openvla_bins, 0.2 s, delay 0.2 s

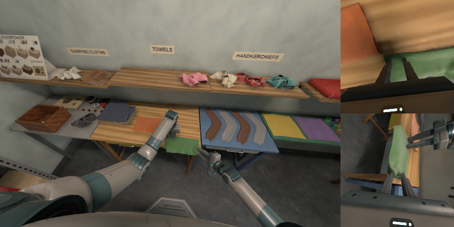R 210 276 826, -43 -21 88, 6 -98 -21, 28. L 8 194 914, 0 68 74, 98 15 -14, 39. Base. Camera 1607, 0 -67 -74

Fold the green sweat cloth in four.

131 127 126 128 128 128 57 128 128 128 128 128 128 78 128 128 128
